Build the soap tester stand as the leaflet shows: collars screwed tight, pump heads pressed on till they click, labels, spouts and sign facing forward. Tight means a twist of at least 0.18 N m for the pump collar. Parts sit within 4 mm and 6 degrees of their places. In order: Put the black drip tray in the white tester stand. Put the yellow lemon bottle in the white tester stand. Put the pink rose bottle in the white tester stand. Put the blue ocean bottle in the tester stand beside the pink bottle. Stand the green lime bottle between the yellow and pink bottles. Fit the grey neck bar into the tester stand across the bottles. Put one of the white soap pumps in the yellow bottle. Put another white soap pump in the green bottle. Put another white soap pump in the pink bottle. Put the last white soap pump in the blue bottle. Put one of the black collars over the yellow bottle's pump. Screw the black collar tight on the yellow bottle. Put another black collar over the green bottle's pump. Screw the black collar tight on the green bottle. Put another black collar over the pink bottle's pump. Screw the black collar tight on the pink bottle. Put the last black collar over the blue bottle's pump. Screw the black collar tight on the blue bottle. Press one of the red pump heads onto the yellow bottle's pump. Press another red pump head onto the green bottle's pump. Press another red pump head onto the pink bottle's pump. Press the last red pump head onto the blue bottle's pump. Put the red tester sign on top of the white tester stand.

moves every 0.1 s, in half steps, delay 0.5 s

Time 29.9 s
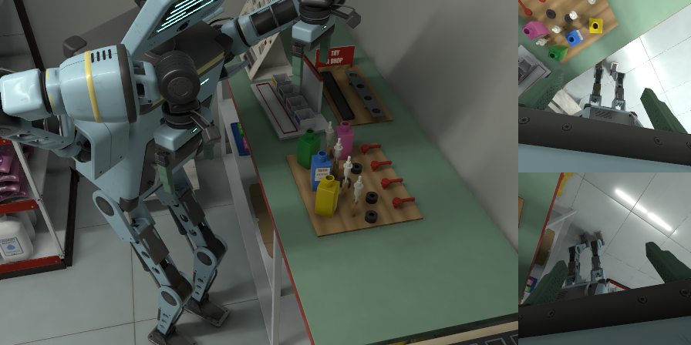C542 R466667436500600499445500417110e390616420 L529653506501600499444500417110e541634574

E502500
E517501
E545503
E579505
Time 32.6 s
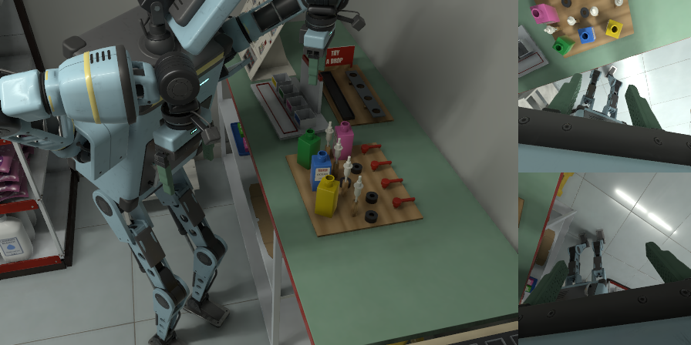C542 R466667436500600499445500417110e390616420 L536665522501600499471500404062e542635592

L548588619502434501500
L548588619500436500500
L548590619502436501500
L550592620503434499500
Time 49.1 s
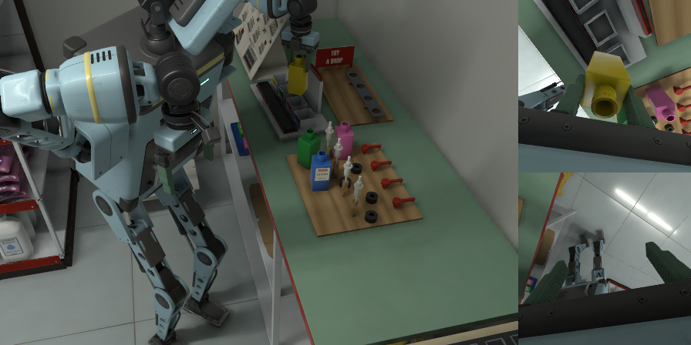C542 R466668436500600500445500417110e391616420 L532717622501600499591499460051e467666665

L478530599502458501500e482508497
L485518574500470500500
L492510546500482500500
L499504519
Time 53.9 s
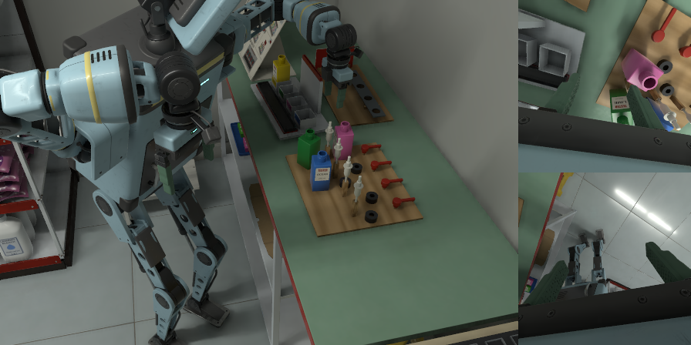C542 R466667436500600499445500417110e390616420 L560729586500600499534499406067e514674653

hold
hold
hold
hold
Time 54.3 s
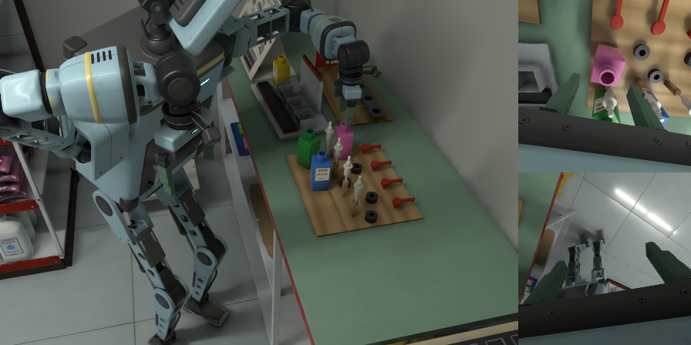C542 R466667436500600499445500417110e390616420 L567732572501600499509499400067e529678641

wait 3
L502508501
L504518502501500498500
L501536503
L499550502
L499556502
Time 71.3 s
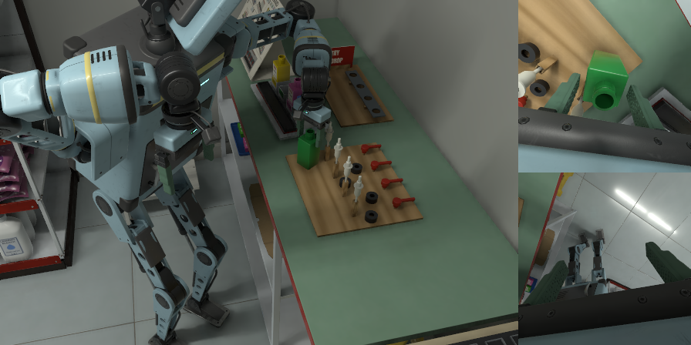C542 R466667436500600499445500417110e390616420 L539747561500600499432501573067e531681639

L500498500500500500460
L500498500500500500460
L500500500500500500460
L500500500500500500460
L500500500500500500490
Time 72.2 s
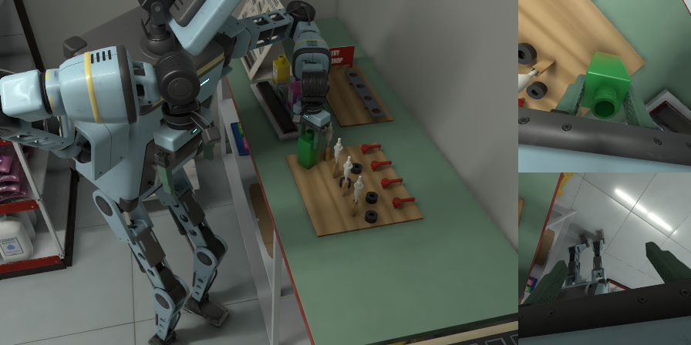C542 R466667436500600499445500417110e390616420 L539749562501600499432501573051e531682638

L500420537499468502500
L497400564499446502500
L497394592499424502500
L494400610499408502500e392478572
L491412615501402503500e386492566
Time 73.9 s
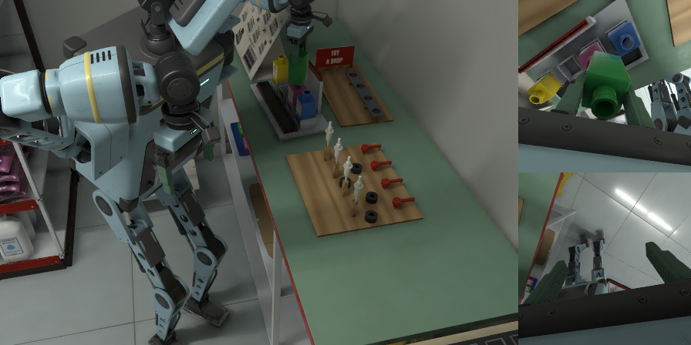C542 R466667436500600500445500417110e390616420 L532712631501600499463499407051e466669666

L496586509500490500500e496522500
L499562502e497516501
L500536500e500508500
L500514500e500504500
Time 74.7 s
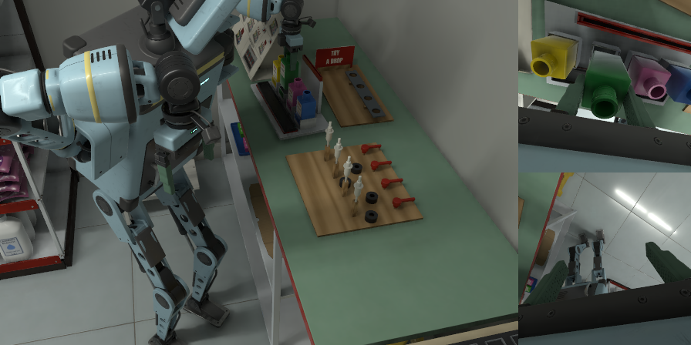C542 R466667436500600499445500417110e390616420 L528734654500600499530499405051e451672664

L503514503503502499500
L503526503
L499536502
L500542500
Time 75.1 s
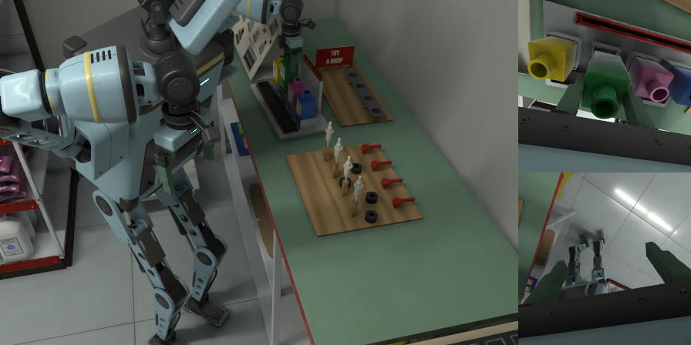C542 R466667436500600499445500417110e390616420 L528735654500600499530499405051e451673664

L500540500e506516500
L500530500
L500518500
L500508500
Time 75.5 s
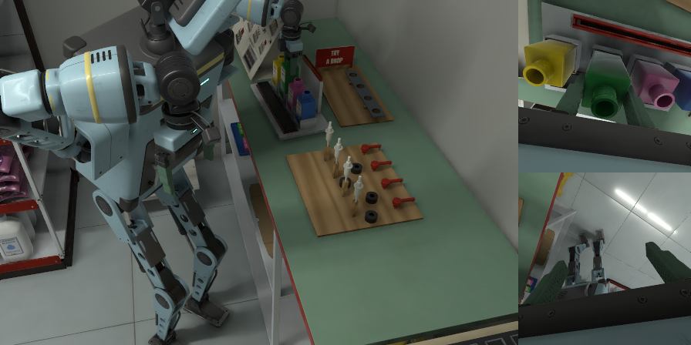C542 R466667436500600499445500417110e390616420 L528739654501600500529500404051e451673664

hold
hold
L500502500500500500513
hold
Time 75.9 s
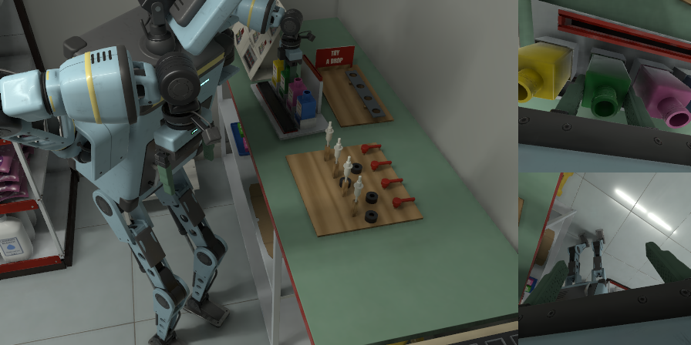C542 R466667436500600499445500417110e391616420 L528747654501600500529500404051e452676664

hold
hold
L500496500
L500482500
L500464500
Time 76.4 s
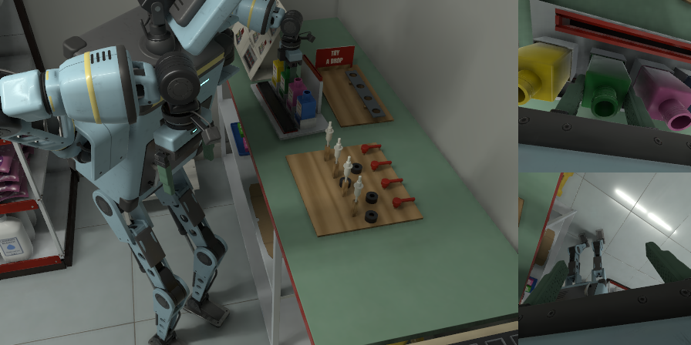C542 R466667436500600499445500417110e390616420 L528747654501600500529500404055e453676664

L503438499e496486498
L511418500500494500500e502484501
L531422504500482500500e526482504
L554442505500470500500e553486509
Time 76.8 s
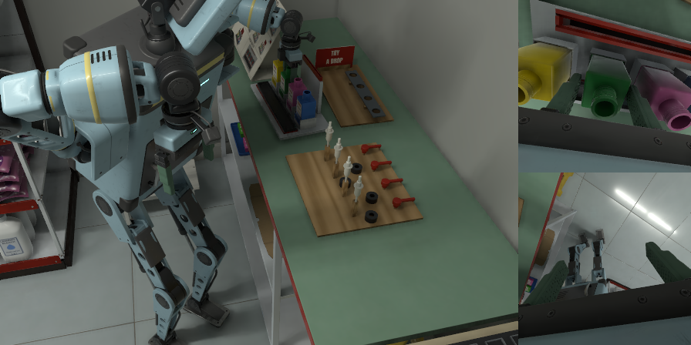C542 R466667436500600499445500417110e390616420 L528747654501600500529500404064e452676664

L583470508500454500500e582492510
L604492510500440500500e604498506
L615500511502434501500e615502500
L617502509502430501500e616504492
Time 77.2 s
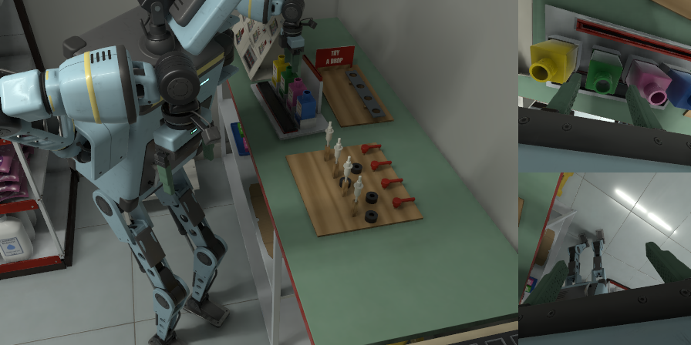C542 R466667436500600499445500417110e390616420 L530732654501600500533500406064e452673664

L619512510501430498500e615506483
L618530512501430498500e615512474
L620556513503430499500
L618580512503432499500
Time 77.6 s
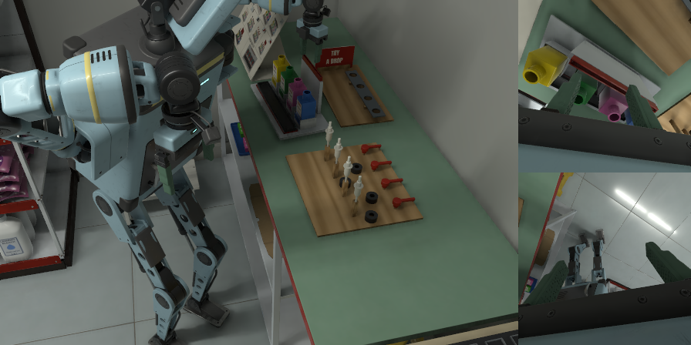C542 R466668436500600499445500417110e390616420 L549726656501600500565500424064e468671666

L604592510503440497500
L587588510503450497500
L565570510503462497500
L544550508503474497500
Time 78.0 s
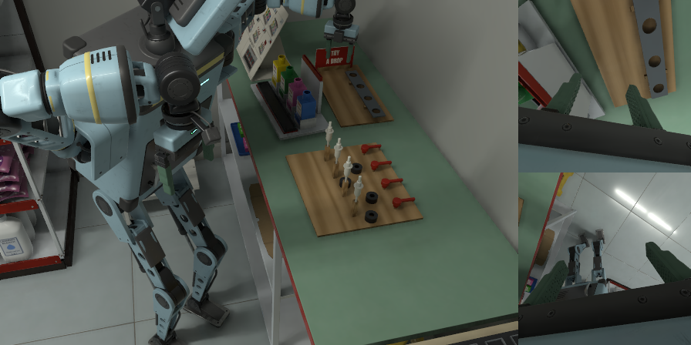C542 R466667436500600499445500417110e391616420 L575730658500600499595500468064e494672662

L524528505502486496500
hold
L501502503
hold
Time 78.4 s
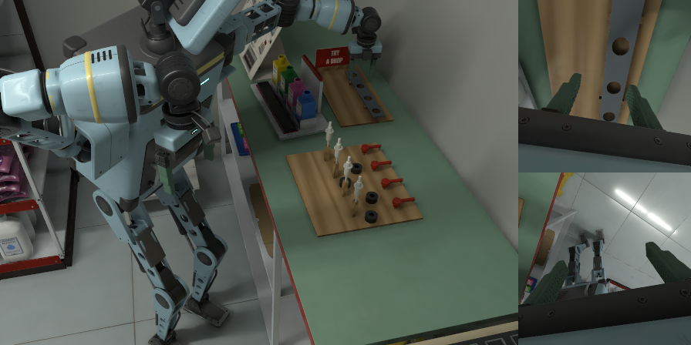C542 R466667436500600499445500417110e390616420 L596750659500600500599500510064e519677650

hold
L500508500499500502500
L497520501
L498538499499500502500
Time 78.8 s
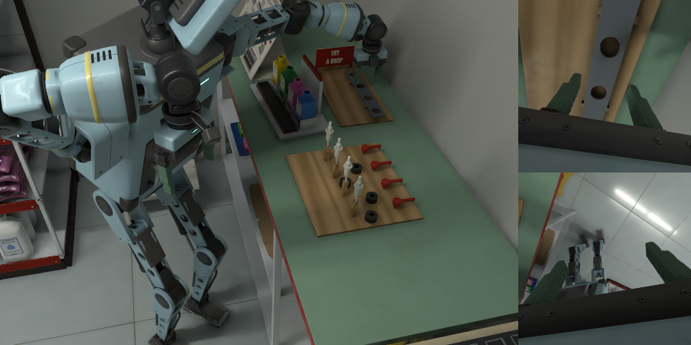C542 R466667436500600499445500417110e390616420 L600755660501600500598499519064e527680643

L500556500
L503554499
L501538503
L499518502
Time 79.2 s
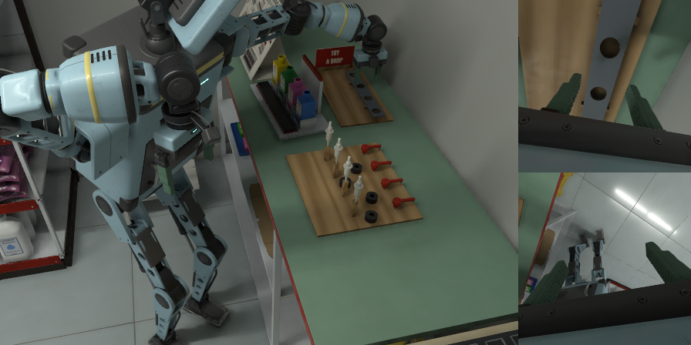C542 R466667436500600499445500417110e390616420 L600756660500600500598500519064e527681642

L500506500
hold
L500500500502502501500
hold
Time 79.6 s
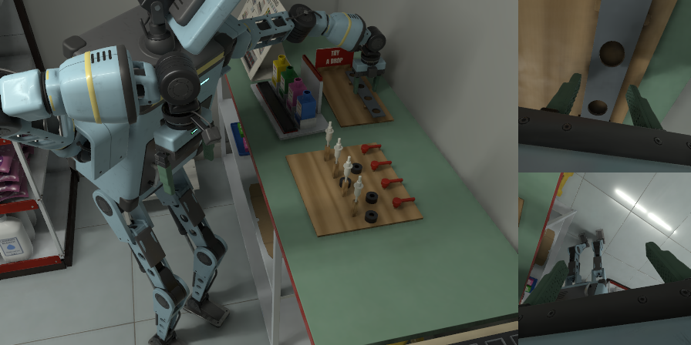C542 R466667436500600499445500417110e390616420 L600767660500600499598501520064e531685638

L500500500500500500500
hold
L500500500500500500460
L500500500500500500460
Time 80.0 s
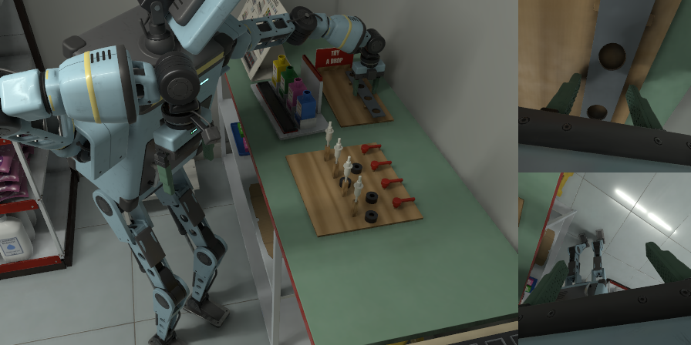C542 R466667436500600499445500417110e390616420 L600769660500600500598500519064e532687637

L500500500500500500460
L500500500500500500490
L500500500500500500490
L500486500500500500490
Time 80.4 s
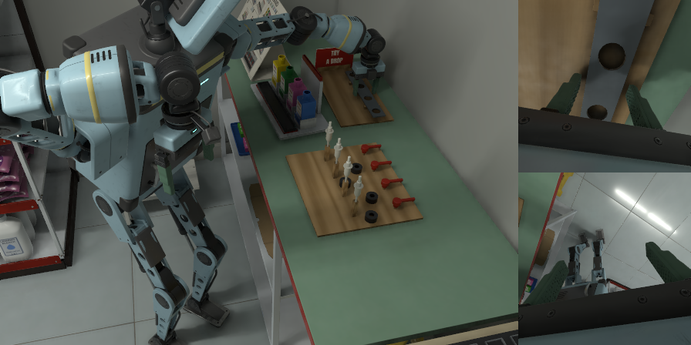C542 R466667436500600499445500417110e390616420 L600769660500600500598500519064e532687637

L500468500
L490440498
L475414492499498502500
L457406489
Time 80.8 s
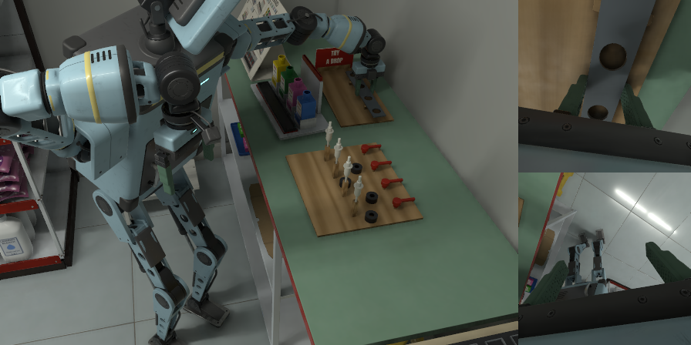C542 R466667436500600499445500417110e390616420 L600769660500600500598500519047e532687637

L440414484498498499500
L430422482498496499500e410480560
L415422480497496501500
L398418475499496502500
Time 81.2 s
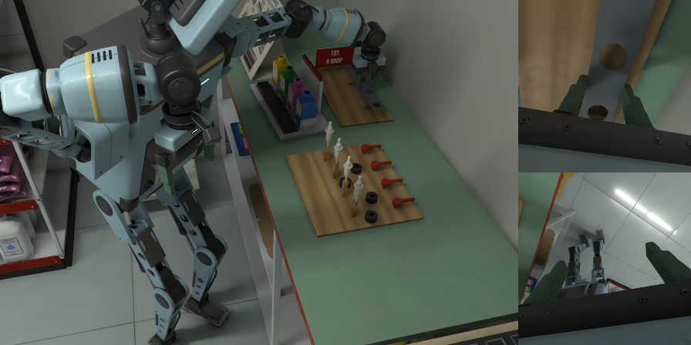C542 R467667436500600499445500417110e390616420 L599759660500600500598500519047e528683641

L384428472499494502500
L377456469497494501500e387490531
L375480468497494501500e387496523
L375494468499494502500e386496514
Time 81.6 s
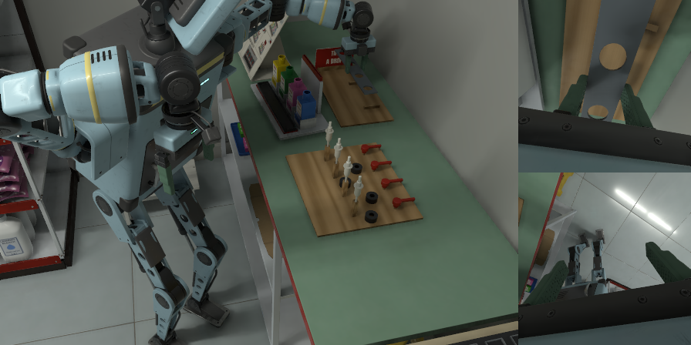C542 R466668436500600499445500417110e391616420 L585740656501600500598499521047e511675655

L380504470499496502500e390496504
L394514474497496501500e402498496
L420526478497496501500e429502494
L451536486e458504496
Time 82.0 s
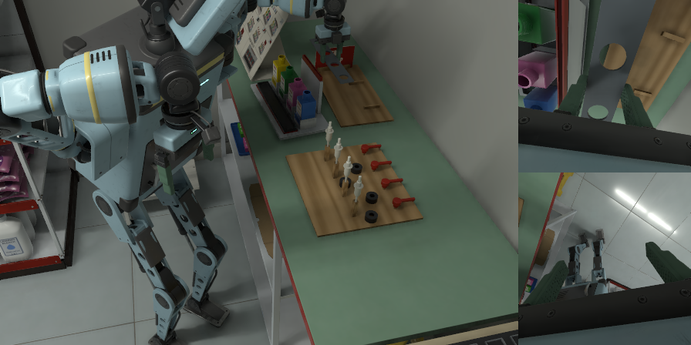C542 R466667436500600499445500417110e390616420 L560726651502600501597498525047e486672664

L478532495e482504497
L493516497499500502500
L498502499
hold
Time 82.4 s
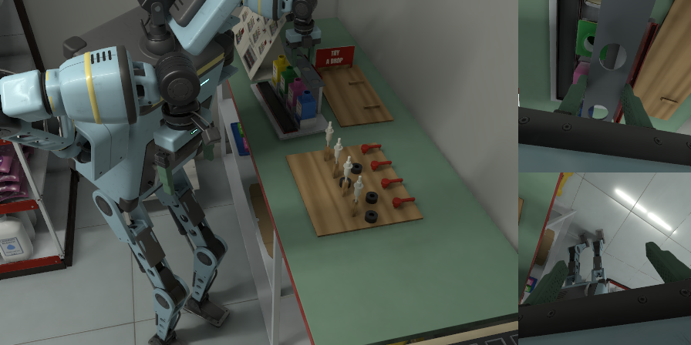C542 R466668436500600499445500417110e391616420 L536728645502600501596498529047e462671666

hold
L499504502
L500512504501500503500
L498520504
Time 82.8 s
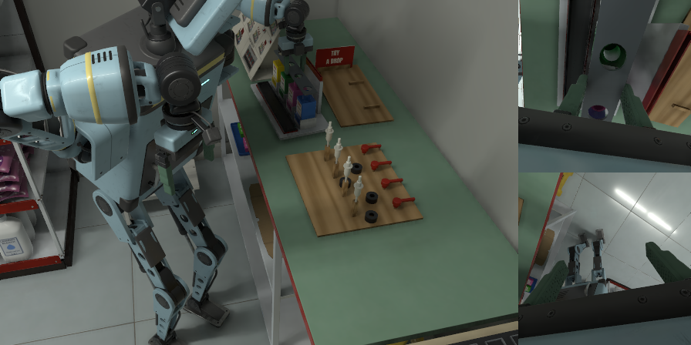C542 R466667436500600499445500417110e391616420 L531733644501600501596499529047e456672665

L499528502
L500530500
L500530500
L500522500
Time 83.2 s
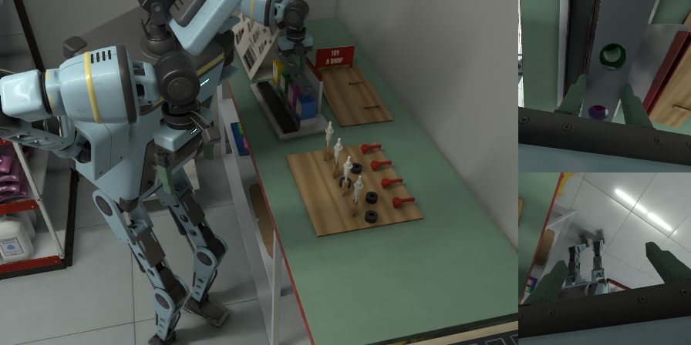C542 R466667436500600499445500417110e390616420 L531734644501600501596499529047e456672665

L500514500
hold
hold
hold
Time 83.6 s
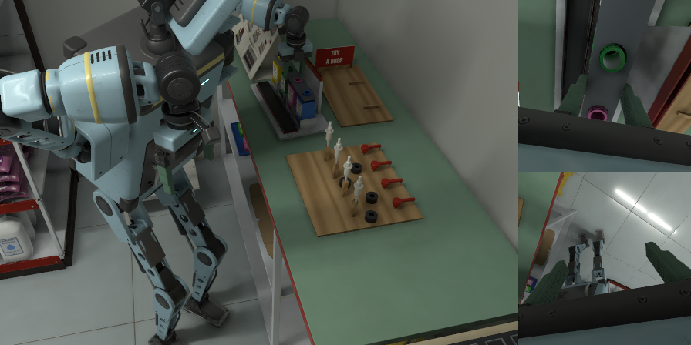C542 R466667436500600499445500417110e390616420 L531740645500600501596500529047e457672665

L500502500500500500513
hold
hold
hold
L501492498e497506501
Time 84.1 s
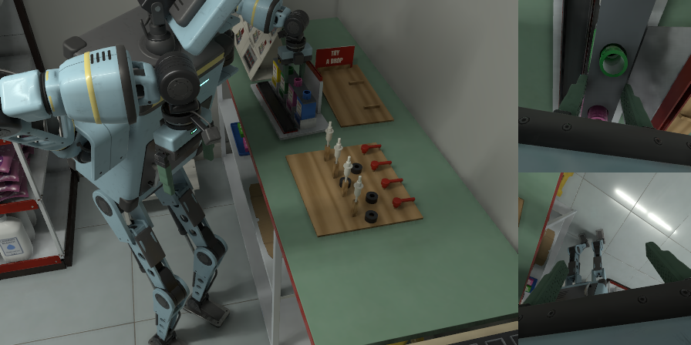C542 R466667436500600499445500417110e390616420 L531742645500600501596499529047e458673665

L502482496
L506464481500502500500
L515442454500506500500
L522436425500510500500e546494504
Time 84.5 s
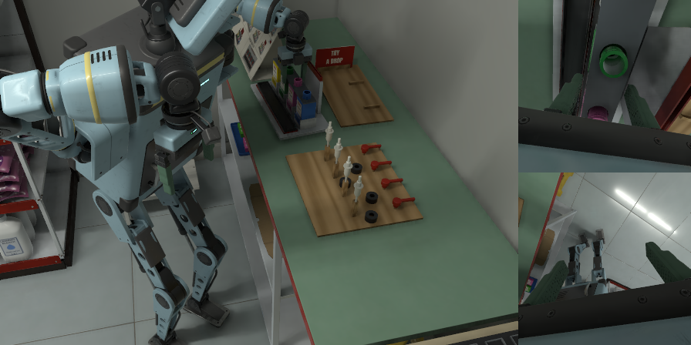C542 R466667436500600499445500417110e390616420 L531743645500600501596500529060e458673665

L531450398500512500500e576502503
L538470382498514499500e602504499
L539486375497516501500e621504489
L537496373499516502500e631506481
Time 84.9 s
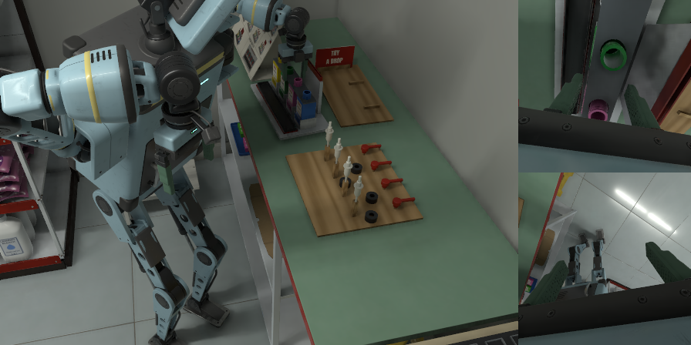C542 R466667436500600499445500417110e390616420 L532738643500600501596499529060e458673665

L539500373500516500500e637508468
L539500373498516499500e633510455
L539502375498516499500
L537502379498516499500
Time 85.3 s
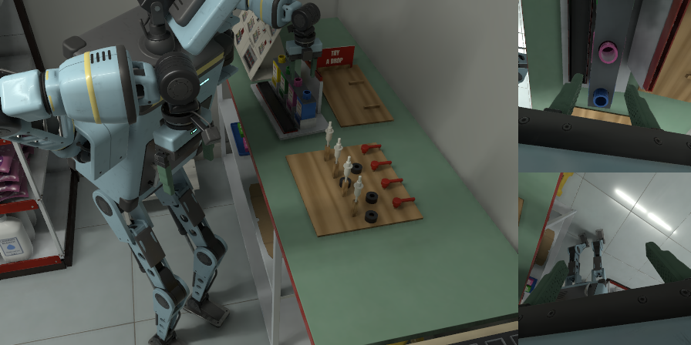C542 R466667436500600499445500417110e390616420 L538728622501600501598499520060e474672666

L534498386498514499500
L527500407498512499500
L518500440498508499500
L509500469498504499500
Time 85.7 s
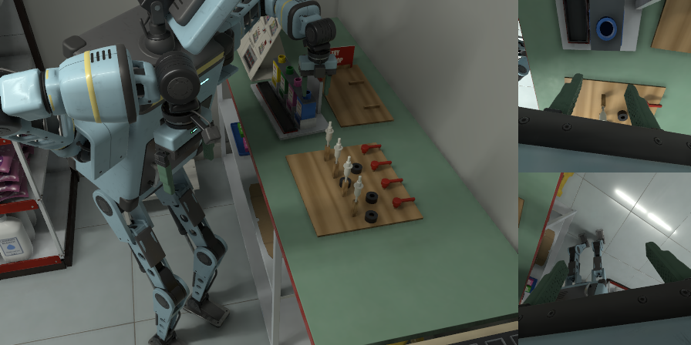C542 R466667436500600499445500417110e390616420 L546727594501600500600499508060e503674659

L503500488
hold
hold
L501510503503500499474
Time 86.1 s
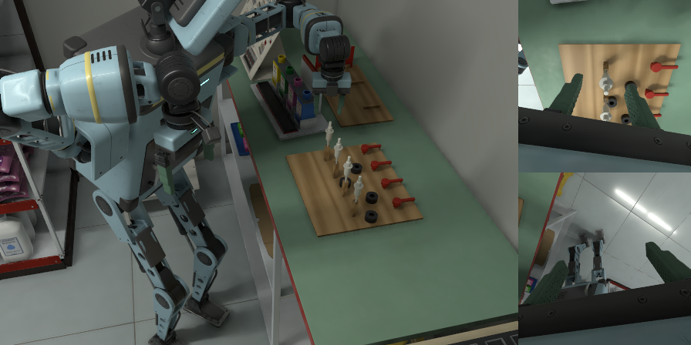C542 R466667436500600499445500417110e390616420 L553727569500600499600500497060e527676643

L502524505
L501540503
L501550503
L500544500
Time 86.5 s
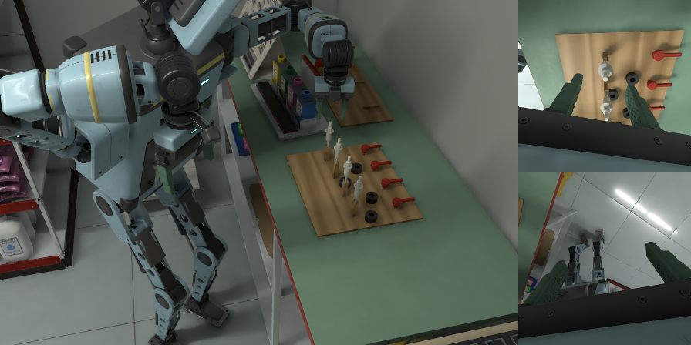C542 R466667436500600499445500417110e390616420 L554727565501600499600499496060e530677640

L500530500
L500514500
hold
hold
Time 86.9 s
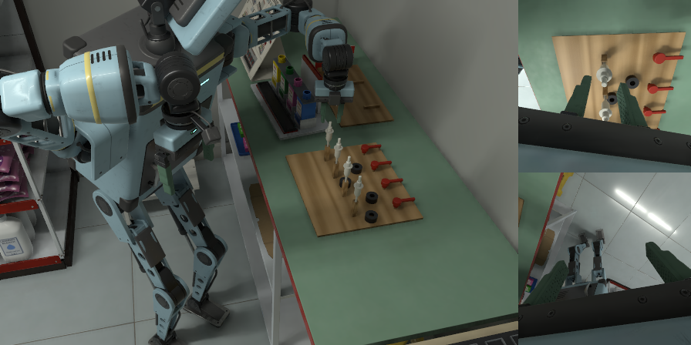C542 R466667436500600499445500417110e390616420 L554732566501600500600499496034e530678640

L500500500500500500466
hold
hold
hold
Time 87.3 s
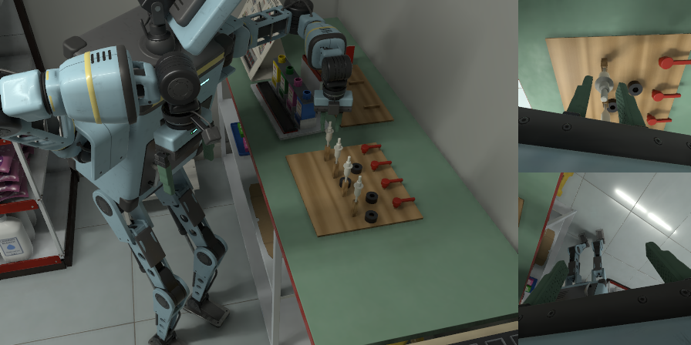C542 R466667436500600499445500417110e390616420 L554739566501600500600499496034e530679640

hold
hold
L500490500
L500472500
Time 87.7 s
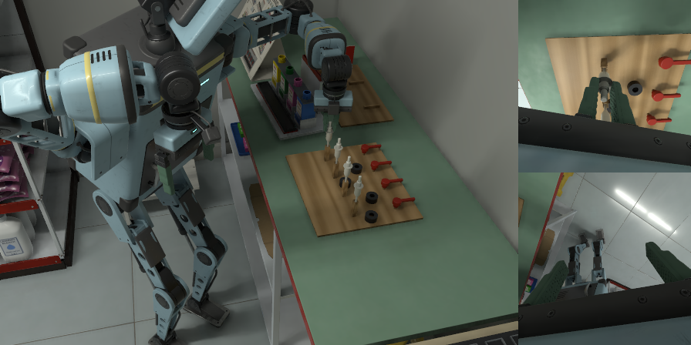C542 R466667436500600499445500417110e390616420 L555739566501600500600499496013e530679640

L500446500
L500418500
L497398507
L492392525
L483400551
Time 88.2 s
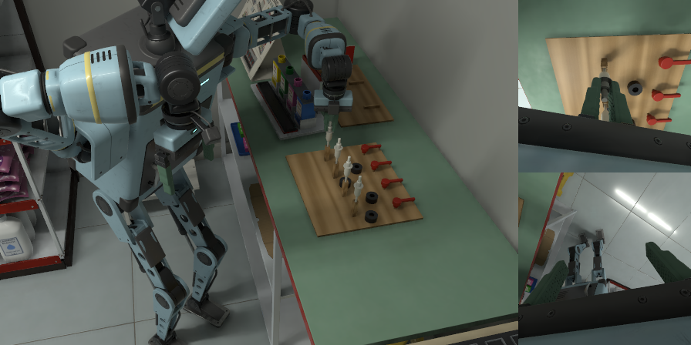C542 R466667436500600499445500417110e390616420 L554738566501600500600499496012e530679640

L476414579
L469438602499500502500
L463468615e404506571
L462490618
